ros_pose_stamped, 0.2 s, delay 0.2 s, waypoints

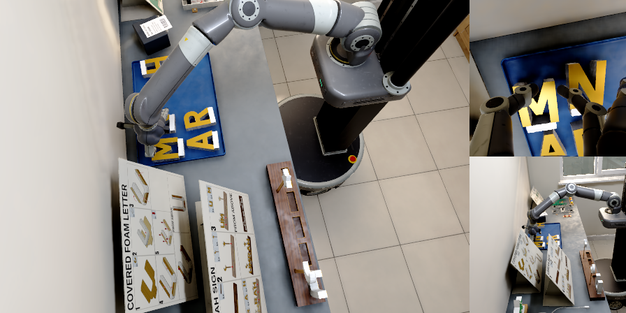R 784 161 49, 12 -8 -99, -22 -97 5, 34, tips 0 -30 176, 30 125 157, 0 28 178, -30 125 157. Base. Camera 562 663 1125, -6 -35 -94, -99 15 0
pose: {position: {x: 0.7839, y: 0.1606, z: 0.0488}, orientation: {x: 0.991, y: -0.108, z: 0.065, w: 0.033}}
gripper: {position: 0.0339}
thumb: {thumb_x: 0.0000, thumb_y: -0.0295, thumb_z: 0.1757}
index: {index_x: 0.0303, index_y: 0.1248, index_z: 0.1568}
middle: {middle_x: 0.0000, middle_y: 0.0277, middle_z: 0.1783}
ring: {ring_x: -0.0303, ring_y: 0.1247, ring_z: 0.1567}
base: {forward: 0.0000, left: 0.0000, turn_left: 0.000}

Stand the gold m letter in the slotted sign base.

pose: {position: {x: 0.7837, y: 0.1592, z: 0.0375}, orientation: {x: 0.991, y: -0.109, z: 0.069, w: 0.033}}
gripper: {position: 0.0335}
thumb: {thumb_x: 0.0000, thumb_y: -0.0297, thumb_z: 0.1756}
index: {index_x: 0.0303, index_y: 0.1251, index_z: 0.1571}
